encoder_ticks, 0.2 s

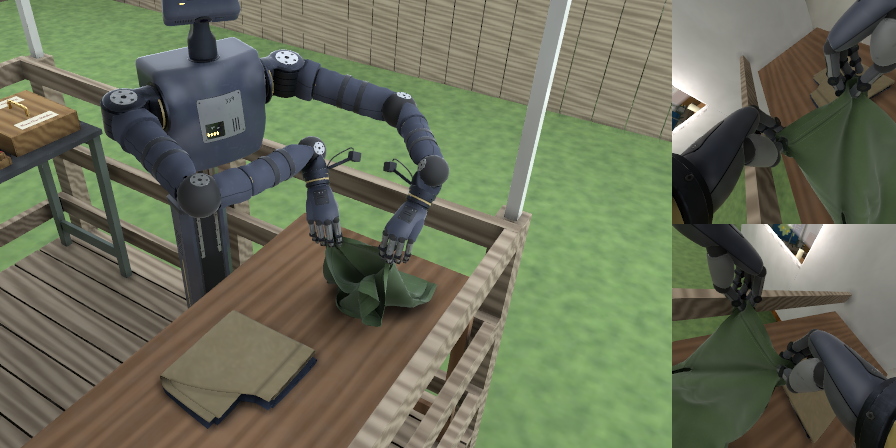R joints 79 -1 -92 98 43 -106 127, 484 96 297, 10 14 -98, 87 -50 2, 0, tips 17 50 120, 23 59 126, 4 55 124, -13 52 122, -28 53 109. L joints 75 41 -77 72 110 -64 -45, 607 168 297, -9 -8 -99, -34 94 -4, 0, tips 15 -57 117, 23 -60 126, 3 -59 126, -13 -53 121, -28 -54 110. Torso joints 833. Base. Camera 1447 -637 1224, -64 49 -59, 60 80 2
2949,2042,1001,3163,2537,844,3492,0,17,50,120,23,59,126,4,55,124,-13,52,122,-28,53,109,2903,2511,1175,2872,3298,1317,1538,0,15,-57,117,23,-60,126,3,-59,126,-13,-53,121,-28,-54,110,833,0,0,2048

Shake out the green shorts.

2988,2058,1022,3184,2562,851,3434,0,21,79,101,19,34,114,5,45,119,-13,52,121,-28,53,109,2926,2547,1185,2923,3282,1331,1613,0,20,-78,103,19,-34,114,4,-47,119,-13,-53,121,-28,-54,110,833,0,0,2048
